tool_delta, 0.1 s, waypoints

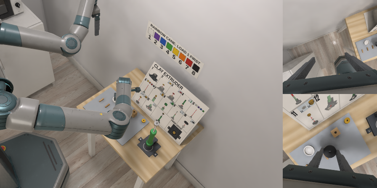R 59 1382 852, 0 100 0, 7 0 -100, 53. L -152 1124 1271, 0 100 0, 52 0 -85, 128. Base. Camera 1434, 11 81 58, 99 -13 0

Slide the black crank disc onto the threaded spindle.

R515519391499500514490 L500500500500500500500 B500500500
